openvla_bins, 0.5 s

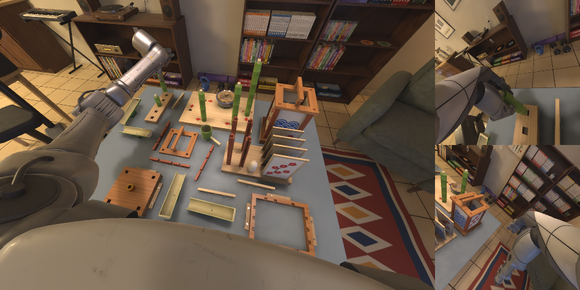R 515 -99 288, 0 57 82, 4 -82 57, 104, tips 9 -10 133, 25 112 135, 6 113 135, -11 113 131. L -320 -379 818, 0 57 82, 40 76 -52, 20, tips 16 -33 134, 26 -69 136, 6 -68 135, -11 -63 132. Base. Head 12 55. Camera 596, 0 -57 -82

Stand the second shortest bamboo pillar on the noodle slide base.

128 128 128 128 128 128 255 128 128 128 128 128 128 128 128 128 128 128 128 185 157 85 128 128 128 12 128 125 127 128 130 127 128 128 128 128 128 128 128 128 128 128 128
